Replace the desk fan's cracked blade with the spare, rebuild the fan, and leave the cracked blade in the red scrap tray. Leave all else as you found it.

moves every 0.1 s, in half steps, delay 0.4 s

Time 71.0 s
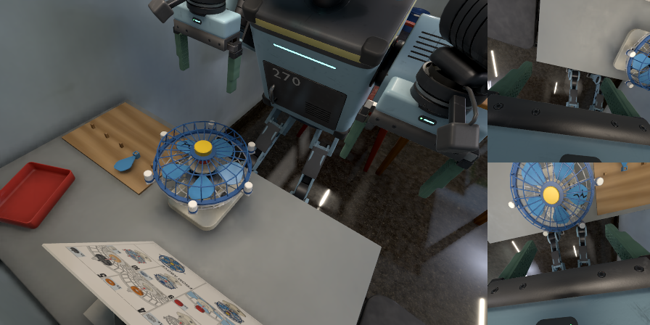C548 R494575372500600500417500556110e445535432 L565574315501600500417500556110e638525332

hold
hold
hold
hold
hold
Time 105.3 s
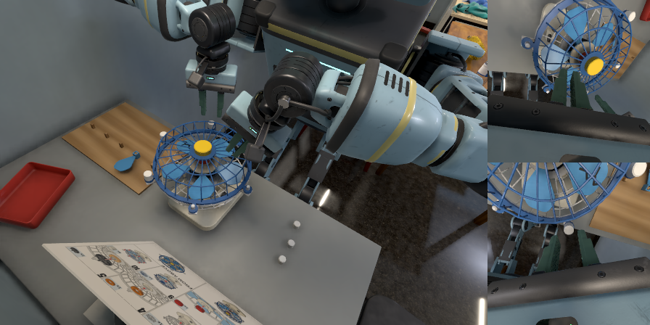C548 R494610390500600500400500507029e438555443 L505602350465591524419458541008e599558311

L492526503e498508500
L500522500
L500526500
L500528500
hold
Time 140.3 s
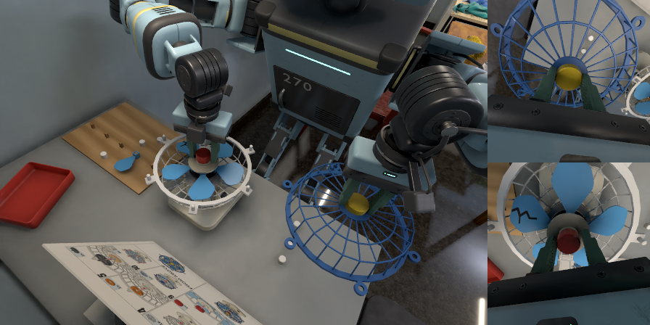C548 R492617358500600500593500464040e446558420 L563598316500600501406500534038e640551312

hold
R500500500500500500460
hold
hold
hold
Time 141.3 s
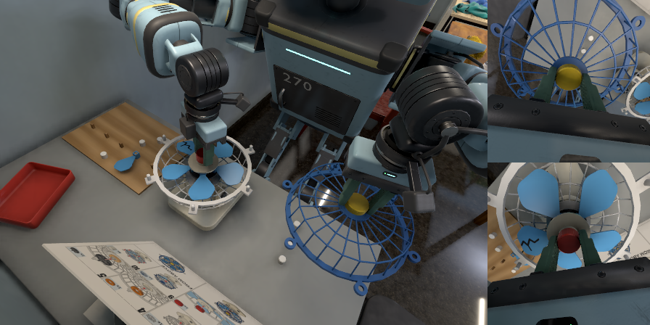C548 R492617358500600499557500418032e447556420 L563598316500600501406500534038e640551312

R500500502500388502500
R500500502500388502500
R500500502500388502500e500506498
R500500502500388502500
R500500502500388504500
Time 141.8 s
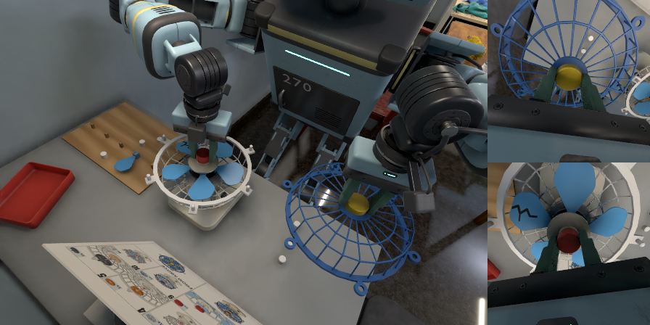C548 R492617358501600499599499488032e446558420 L563597316500600500406500534038e640552312

R500500502500388504500
R502500502498388502500e500508498
R502500502498388502500
R502500502498386502500
R502500502498388500500e500504500
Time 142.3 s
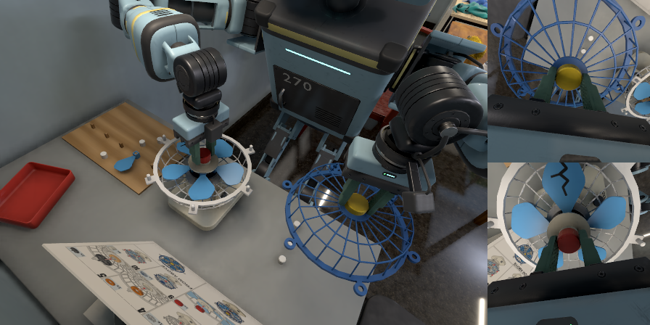C548 R492617358501600500561500579032e446561420 L563598316500600501406500534038e640551312

R502500502500388500500
R502500502500388500500
R502500502500388500500
R502500502500388500500
R502500502500388500500e498502502
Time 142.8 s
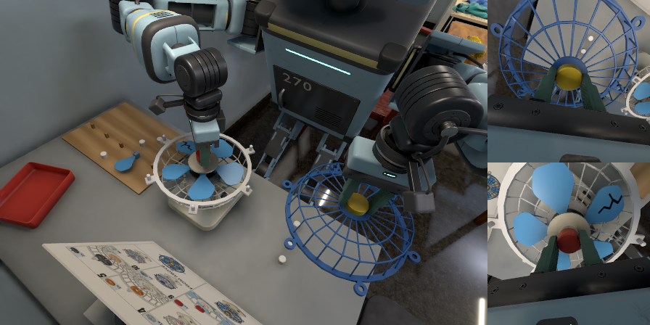C548 R492617358500600500462500593032e446563420 L563597316500600500406500534038e640551312

R500500502500388502500
R500500502500388502500
R500500502500396500510
R500500502498434500508
R500500502498476502500
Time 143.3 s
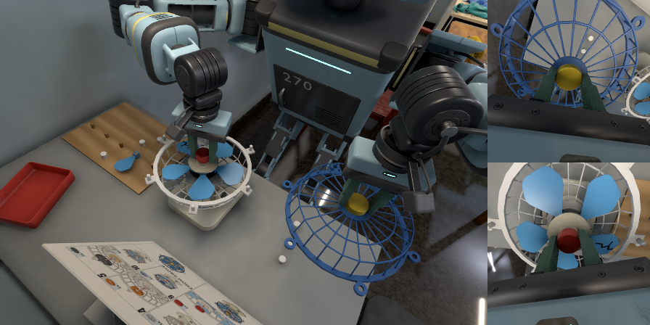C548 R492617357500600500401500514032e446565419 L563598316500600501406500534038e640551312

hold
hold
hold
R500500500500546500500
R500500500500592498500e500492500
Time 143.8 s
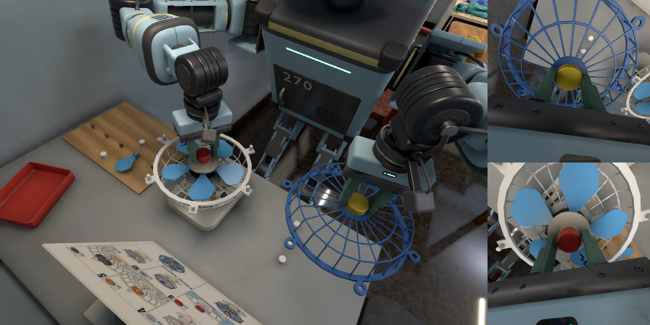C548 R492617358500600499411500455040e445567420 L563598316500600501406500534038e640551312

R500500500500610498500
R500500500500612500500
R500496500500612500500e502490500
R500500500500612498500
R500502500500612498500e502490500
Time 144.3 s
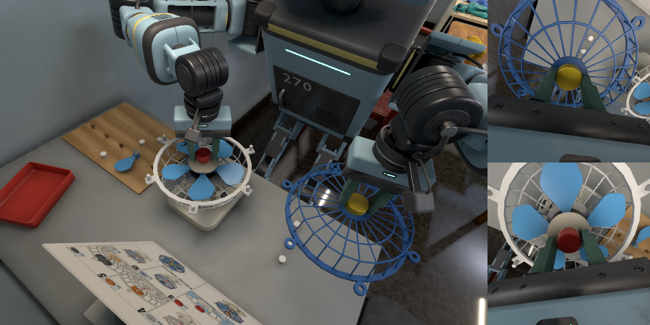C548 R492617358500600500400500497040e445566419 L563598316500600501406500534038e640551312

R500504502500610500500
R500498500500610500500
R500498500500612498500e500490502
R500500500498612498500
R500500500498612500500
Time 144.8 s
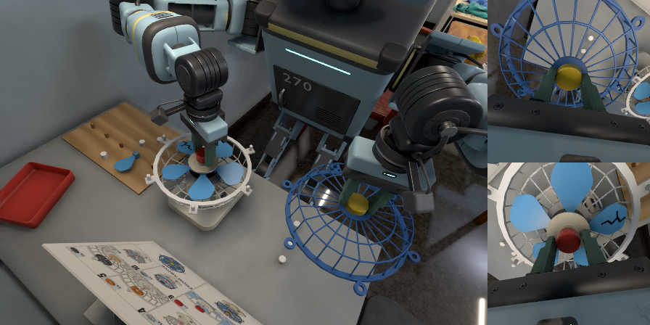C548 R492617358500600500447500585040e446564419 L563598316500600501406500534038e640551312

R500500500500612500500e500488500
R500500500500612498500
R500500500500612498500
R500500500500612500500e502490500
R500500500500612500500
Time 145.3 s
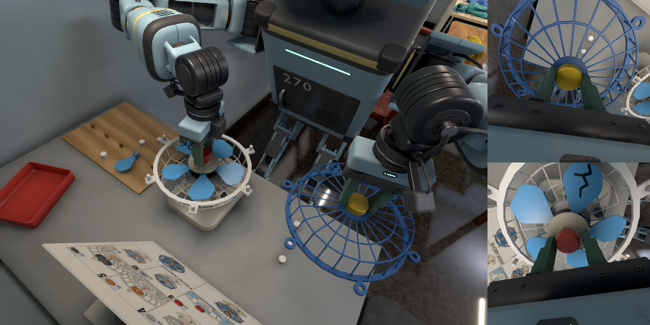C548 R492617358500600499546501589040e446562420 L563598316500600501406500534038e640551312

R500500500500610500500e502486502
R500500500500610498500
R500498500500612500500
R500498500500612500500e504484500
R500500500500604500500
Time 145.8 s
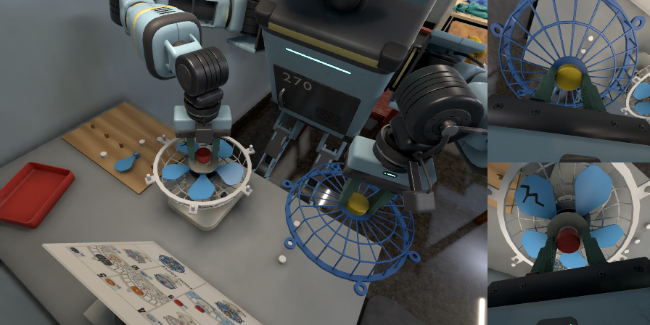C548 R492617358500600500600500504040e446559420 L563598316500600500406500534038e640551312

R500500500498564500500
R500502500500524500500
hold
R500500500500500500460
hold
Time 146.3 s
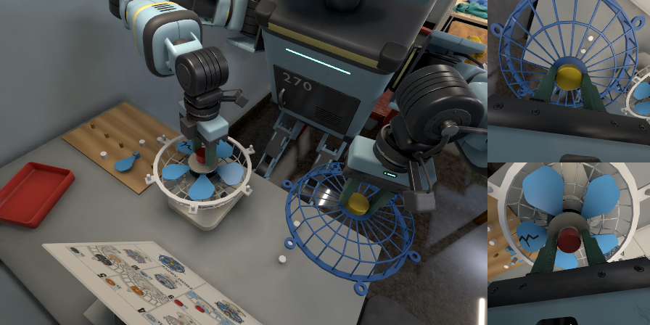C548 R492617358500600500560500420040e447555420 L563598316500600501406500534038e640551312

hold
hold
R500500500500492500500
R500500500500452500500
R500500500500412500500e498508500
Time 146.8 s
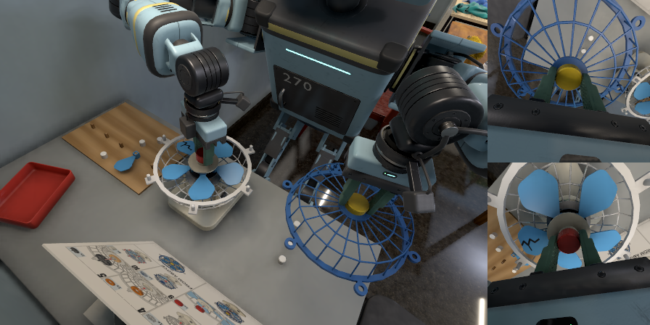C548 R492617358500600500556500417032e447555420 L563598316500600501406500534038e640551312

R500500500500394500500
R500500500500390500500
R500500500500388502500e498508500
R500500500500388502500
R500500500500388502500
